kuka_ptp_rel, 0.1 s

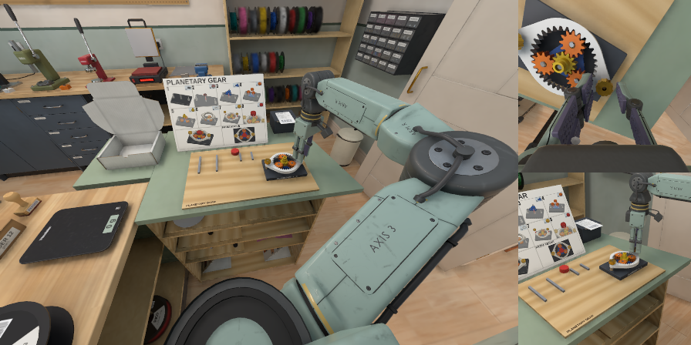R joints 77 113 -94 85 -66 89 163, 694 -308 79, 0 0 -100, 40 -92 0, 35. Torso joints 618. Camera 235 -20 490, 69 -18 -70, -25 -97 0

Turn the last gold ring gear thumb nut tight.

PTP_REL {A1 0.04, A2 -0.88, A3 0.98, A4 0.03, A5 -1.02, A6 0.80, A7 -10.62}
GRIP(30.5)
